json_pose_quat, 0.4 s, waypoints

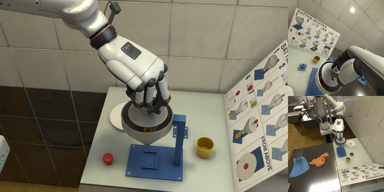R 629 134 1099, 10 -4 -99, 88 -47 10, 14, tips 21 46 176, 34 80 178, 9 81 178, -15 61 80, -31 59 72. Base. Camera 623 -410 1621, -1 74 -67, 100 0 -1
{"arm": {"position": [0.629, 0.134, 1.099], "rotation": [0.040, 0.857, 0.512, 0.032], "gripper": 0.014, "thumb": [0.021, 0.046, 0.176], "index": [0.034, 0.080, 0.178], "middle": [0.009, 0.081, 0.178], "ring": [-0.015, 0.061, 0.080], "little": [-0.031, 0.059, 0.072]}, "base": [0.000, 0.000, 0.000]}

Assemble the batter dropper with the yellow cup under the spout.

{"arm": {"position": [0.627, 0.134, 1.051], "rotation": [0.048, 0.856, 0.514, 0.030], "gripper": 0.001, "thumb": [0.021, 0.060, 0.172], "index": [0.032, 0.073, 0.176], "middle": [0.008, 0.074, 0.174], "ring": [-0.015, 0.061, 0.079]}}
